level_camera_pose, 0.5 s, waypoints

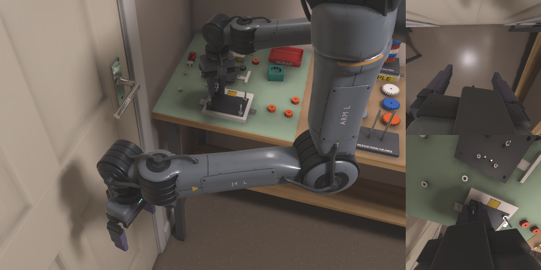R 40 814 967, 0 100 0, 95 0 30, 22. L -146 782 474, 0 100 0, 47 0 88, 94. Base. Camera 852, 0 72 69, 100 0 0
R510704492500600500595500530022 L463695369500600500547500588094 B500500500

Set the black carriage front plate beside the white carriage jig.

R510702492500600500595500530032
